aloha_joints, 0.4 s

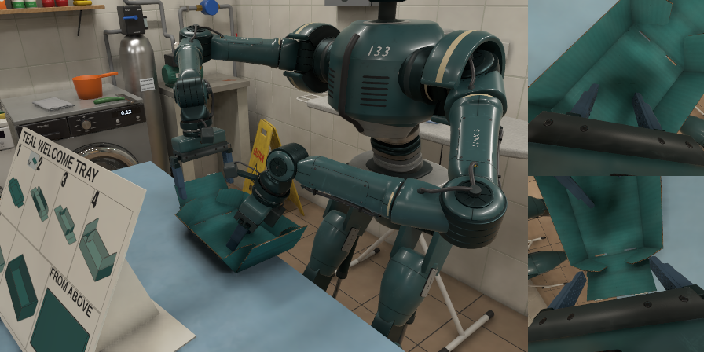R joints 102 38 -108 104 -80 72 -28, 446 -131 80, -1 10 -99, 100 0 -1, 110. L joints 59 33 -74 109 -121 65 11, 450 9 17, 25 -45 -86, -88 -48 0, 59. Torso joints 390. Base. Camera 829 644 477, -52 -75 -41, -81 59 -4
[1.032, 0.573, -1.298, 1.902, -2.103, 1.141, 0.187, 0.54, 1.773, 0.665, -1.889, 1.810, -1.396, 1.265, -0.481, 1.00, 0.390, 0.000, 0.000, 0.000]

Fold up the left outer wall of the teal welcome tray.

[1.024, 0.566, -1.309, 1.884, -2.108, 1.138, 0.180, 0.54, 1.771, 0.662, -1.892, 1.808, -1.403, 1.262, -0.480, 1.00, 0.390, 0.000, 0.000, 0.000]
